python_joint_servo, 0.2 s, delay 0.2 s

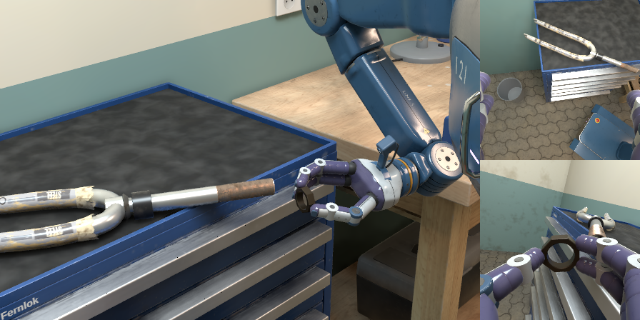R joints 82 57 134 85 -99 -156, 322 -214 976, 87 49 4, 46 -84 29, 29, tips 0 -23 144, 12 23 146, -12 23 145. L joints 172 15 79 24 -72 26, 571 194 1416, 35 -58 -74, -83 -56 4, 126, tips 0 75 145, 12 -74 147, -12 -74 147. Torso joints 791. Camera 400 716 1474, 2 -91 -42, -100 -2 -2
right.servo_j([1.438, 0.995, 2.343, 1.491, -1.736, -2.723])
right.gripper.move(0.029)
right.move_thumb(0.000, -0.023, 0.144)
right.move_index(0.012, 0.023, 0.146)
right.move_middle(-0.012, 0.023, 0.145)
left.servo_j([3.001, 0.257, 1.387, 0.417, -1.255, 0.458])
left.gripper.move(0.126)
left.move_thumb(0.000, 0.075, 0.145)
left.move_index(0.012, -0.074, 0.147)
left.move_middle(-0.012, -0.074, 0.147)
torso.move(0.791)

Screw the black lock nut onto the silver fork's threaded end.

right.servo_j([1.397, 0.961, 2.332, 1.561, -1.825, -2.805])
right.gripper.move(0.015)
right.move_thumb(0.000, -0.010, 0.140)
right.move_index(0.012, 0.009, 0.141)
right.move_middle(-0.012, 0.015, 0.143)
